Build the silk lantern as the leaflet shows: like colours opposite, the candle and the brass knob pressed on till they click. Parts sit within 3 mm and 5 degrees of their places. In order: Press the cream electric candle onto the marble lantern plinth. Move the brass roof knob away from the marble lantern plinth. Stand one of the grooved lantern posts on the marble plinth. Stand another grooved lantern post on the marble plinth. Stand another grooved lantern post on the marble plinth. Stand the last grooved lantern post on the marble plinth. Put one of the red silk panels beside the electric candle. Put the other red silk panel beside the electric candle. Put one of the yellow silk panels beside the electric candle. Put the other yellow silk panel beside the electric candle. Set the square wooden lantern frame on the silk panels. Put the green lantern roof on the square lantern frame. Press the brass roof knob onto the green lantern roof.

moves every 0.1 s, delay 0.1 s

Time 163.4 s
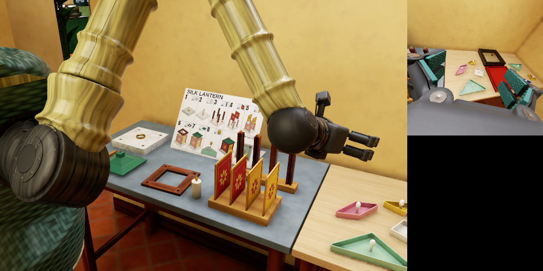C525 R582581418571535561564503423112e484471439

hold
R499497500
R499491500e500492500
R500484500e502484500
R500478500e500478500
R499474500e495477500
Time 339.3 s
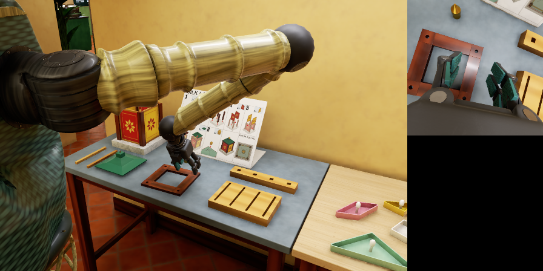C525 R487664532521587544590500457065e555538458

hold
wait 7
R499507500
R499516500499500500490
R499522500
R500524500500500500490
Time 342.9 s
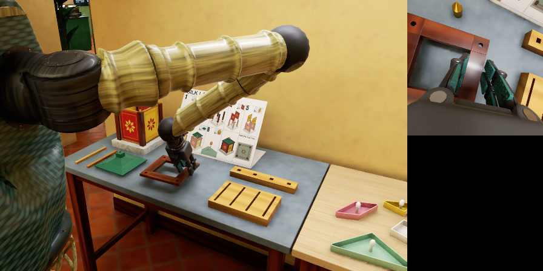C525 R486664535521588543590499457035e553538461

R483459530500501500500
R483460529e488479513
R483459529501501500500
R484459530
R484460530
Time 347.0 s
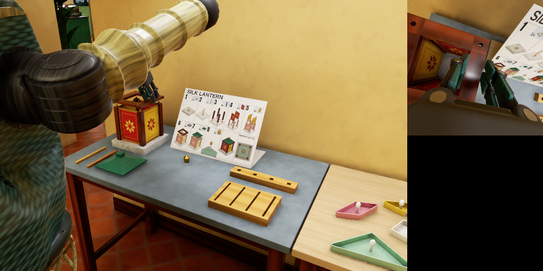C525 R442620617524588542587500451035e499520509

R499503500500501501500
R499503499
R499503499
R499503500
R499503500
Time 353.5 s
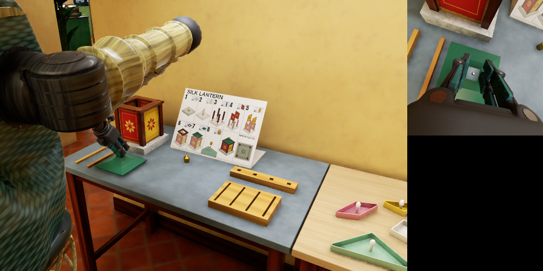C525 R413664569528582549587500451028e486539518

hold
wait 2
R500490500
R500479500
R500465502
R500455503
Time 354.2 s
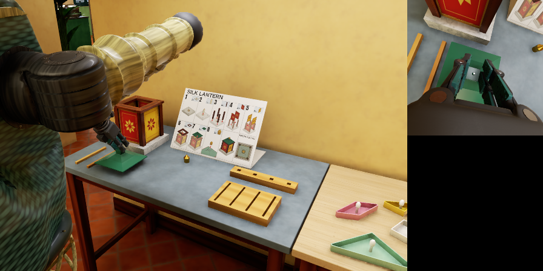C525 R413658569528582549587500451027e487535517

R500448505
R501447507
R502446508
R502445508
R501446508
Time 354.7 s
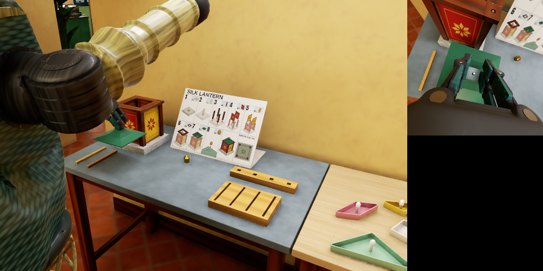C525 R414630573528582549587500451027e492517512

R502447511
R504454520
R507464530
R509479541
R511491548
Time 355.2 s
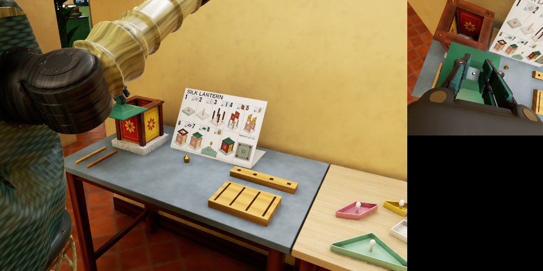C525 R417606584528583549587500451027e495503506

R511498546
R510499542
R508499536
R507500531
R506500525
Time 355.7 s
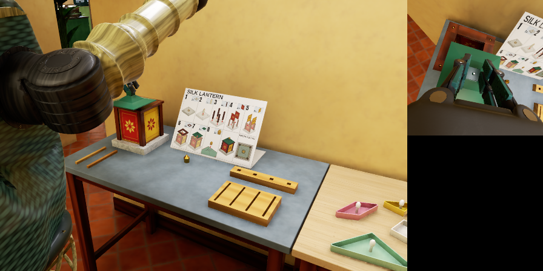C525 R422605607528583549587500451027e491507509

R505501519
R503501514
R502501510
hold
R500499501
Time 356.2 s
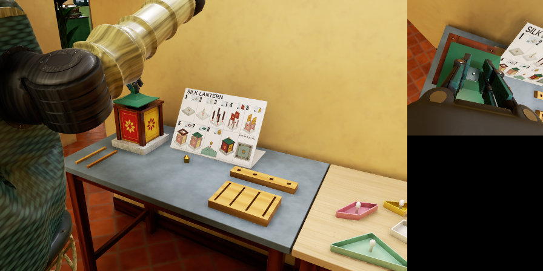C525 R425606616528582549587500451027e489511511

hold
hold
hold
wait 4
R500501510
R501503519
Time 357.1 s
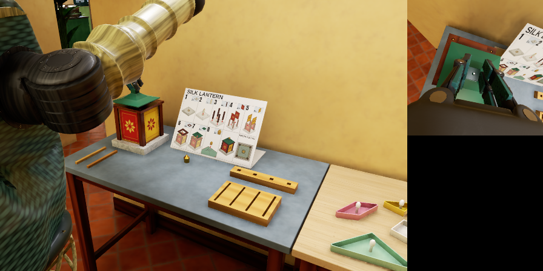C525 R425606616528582549587500451027e488511511

R502507521
R501511517
R500510509
R500507503
R500507500
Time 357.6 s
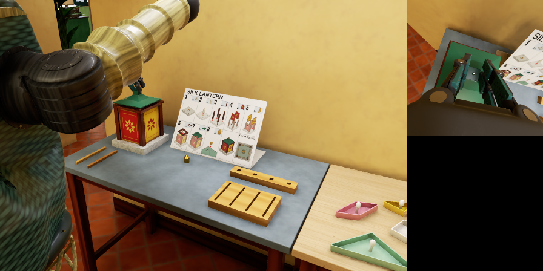C525 R425610625528583549587500451027e484516515

R500507499e502507501
hold
hold
hold
R500500500
hold
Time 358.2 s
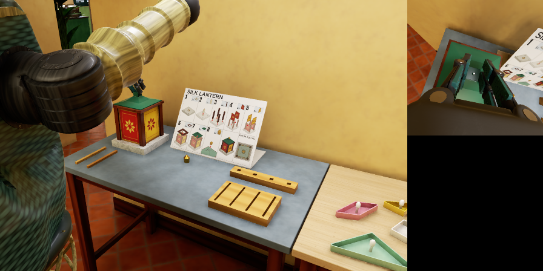C525 R426612625528582549587500451027e484518515

hold
hold
R500499500
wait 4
R499500500500500500522
hold
hold
hold
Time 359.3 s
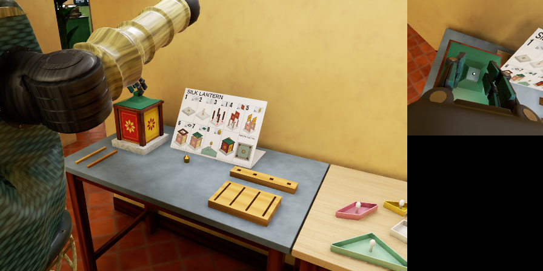C525 R426612625528582549587500451047e484518515

R500496499
R500489499
R504481496
R511476491
R521480483500500500503
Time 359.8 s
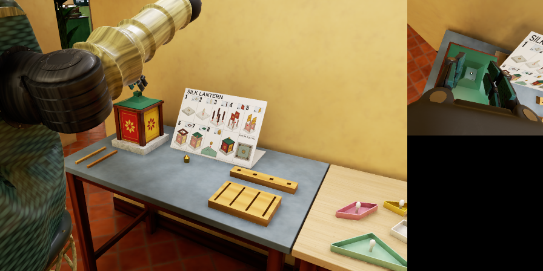C525 R427606624528582550587500451049e486516514

R531491475
R538506471500500500503
R539517471
R536526471
R533530474
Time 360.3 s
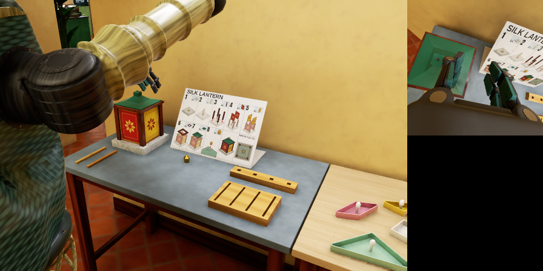C525 R443606611528582550587500451054e503510504

R531533476
R528534478
R526536479
R526538479
R526540479
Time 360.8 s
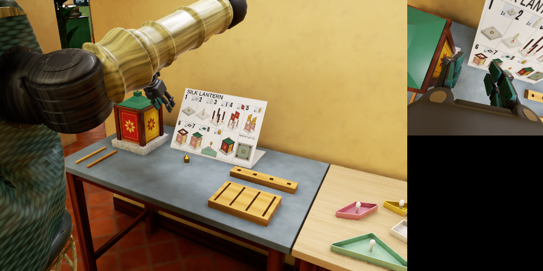C525 R459624598528582550587500451054e518517497

R527540479
R527540479
R526540478501500500500
R525537480
R523535481
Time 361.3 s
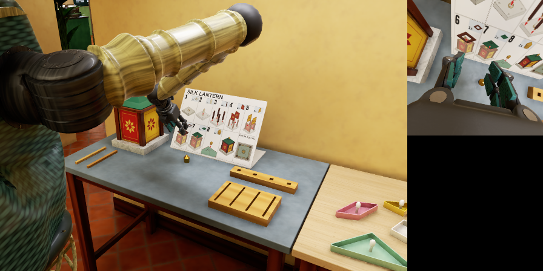C525 R475648585528582550587500451054e528528491

R519530484
R515525488
R511521491
R508517494
R504511496
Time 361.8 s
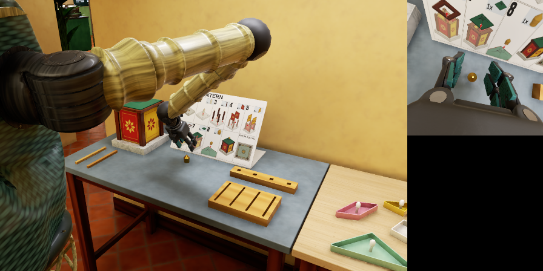C525 R485663578528582551587500451054e534537486

hold
hold
hold
hold
hold
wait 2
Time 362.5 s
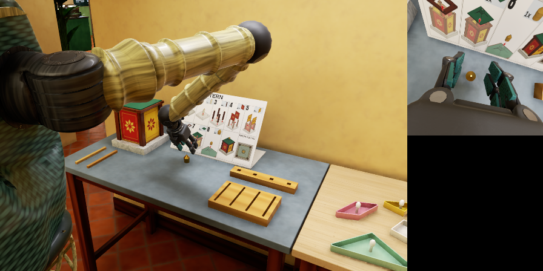C525 R485665578528582550587500451054e535539486

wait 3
R500507500
R500515500500501500492
R499520500
R499520500500500499489
R499515500
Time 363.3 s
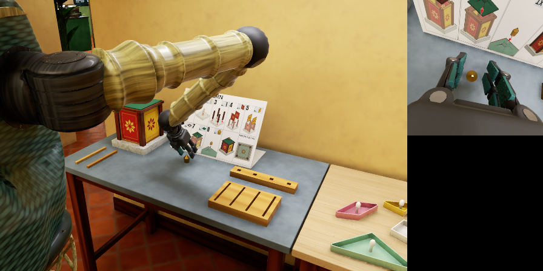C525 R485672578529582550587500450043e533542488

R499510499500500500497
R500505499
R500502500
R500501500
hold
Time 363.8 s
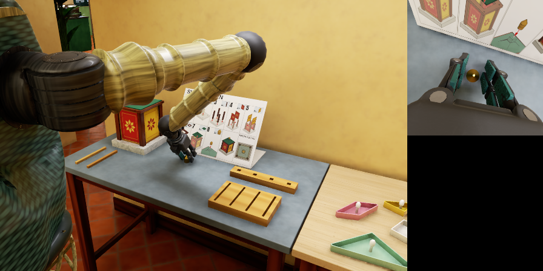C525 R485676578529582550587500450037e532546489

R500500500500500500497
hold
R499499500500500500466
hold
hold
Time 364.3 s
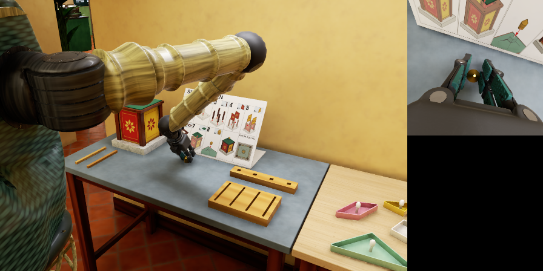C525 R485676578529582550587500450026e532546489

hold
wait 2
R500490500
R499479501
R493467505500499500500
R486461509500498500500
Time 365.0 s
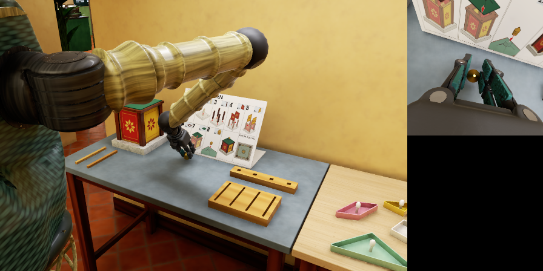C525 R485670578529582550587500450025e533543488

R479458516500497500500
R474458520500497500500
R471459522499497500500
R471460523499497499500
R471459523500496499500
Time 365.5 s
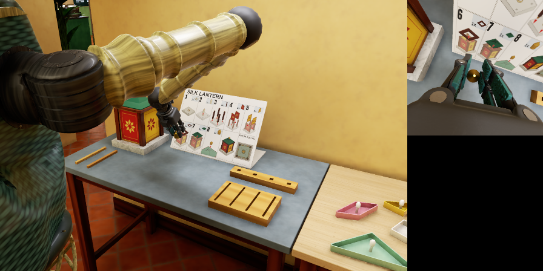C525 R472648588526582551590500456025e528530491

R471459522501496500500
R472460522500497500500
R472461522500496500500
R471460523500496500500
R471460522500496500500
